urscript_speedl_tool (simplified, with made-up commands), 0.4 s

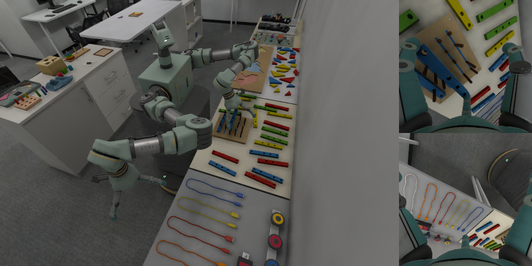R -275 642 292, 0 100 0, 36 0 93, 142, tips 0 -108 127, 96 55 129, -96 55 129. L 186 737 747, 42 89 -17, 83 -46 -32, 142, tips 0 80 146, 81 -42 141, -80 -41 141. Base. Camera 838, -4 75 66, 100 5 0

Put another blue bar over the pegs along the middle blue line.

right: speedl(in_tool([0.000, 0.000, 0.000, 0.00, 0.00, 0.00]), a=5)
right: rq_move(0)
right: set_thumb([0.000, 0.000, 0.000])
right: set_index([0.000, 0.000, 0.000])
right: set_middle([0.000, 0.000, 0.000])
left: speedl(in_tool([0.001, -0.044, 0.085, 0.00, 0.00, 0.00]), a=5)
left: rq_move(0)
left: set_thumb([0.000, 0.000, 0.000])
left: set_index([0.000, 0.000, 0.000])
left: set_middle([0.000, 0.000, 0.000])
set_base([0.000, 0.000, 0.000])
